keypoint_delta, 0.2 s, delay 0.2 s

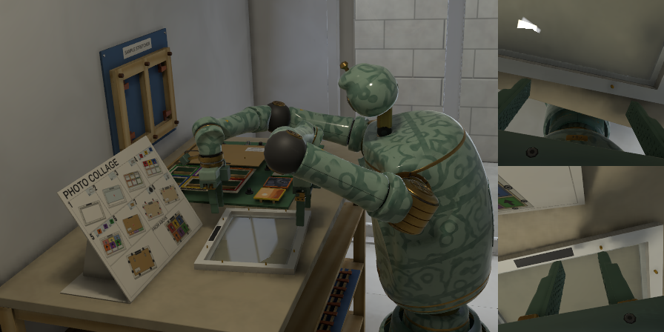R -130 717 1642, 5 100 -4, 22 3 97, 39. L 105 720 1575, -6 100 0, 23 1 97, 110. Base. Camera 791, -2 35 94, 100 6 0

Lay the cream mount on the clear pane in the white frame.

R521475607495501499500501507 L500500501 B500500500
